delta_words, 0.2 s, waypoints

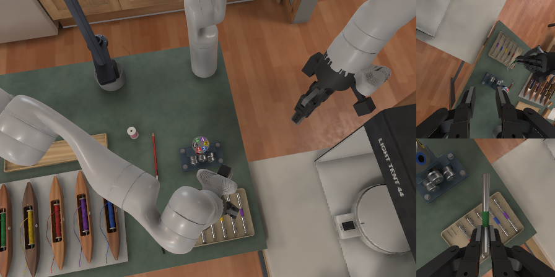R 26 788 98, 21 95 22, 90 -10 -43, 9. L 210 593 266, -25 93 -28, -71 -37 -60, 31. Camera 938, 0 95 32, 100 0 0

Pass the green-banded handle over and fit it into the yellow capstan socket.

R right 18 up 15 away 15 tipaway 4 cw 8 tipright 2 close 9 L left 4 down 14 near 6 tipnear 4 ccw 6 tipleft 4
